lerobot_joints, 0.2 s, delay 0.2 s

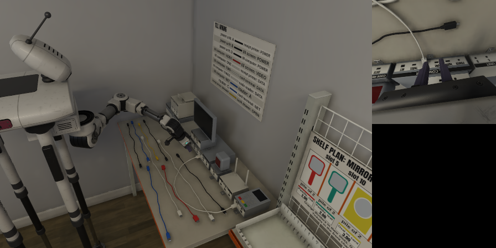R joints -56 91 99 113 -62 -71 -72, 790 9 883, 44 6 -90, -15 99 -1, 26. Torso joints 659. Base. Camera 290 -1094 1850, 34 77 -55, 92 -40 0
{"j1.pos": -55.7, "j2.pos": 90.9, "j3.pos": 99.1, "j4.pos": 113.1, "j5.pos": -62.2, "j6.pos": -71.2, "j7.pos": -72.1, "grip.pos": 23, "t1.pos": 659.1, "forward.pos": 0.0, "left.pos": 0.0, "turn_left.pos": 0.0}

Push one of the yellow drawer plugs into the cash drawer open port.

{"j1.pos": -67.1, "j2.pos": 91.2, "j3.pos": 99.8, "j4.pos": 118.0, "j5.pos": -60.7, "j6.pos": -75.9, "j7.pos": -82.0, "grip.pos": 47, "t1.pos": 664.7, "forward.pos": 0.1, "left.pos": 0.0, "turn_left.pos": 0.0}
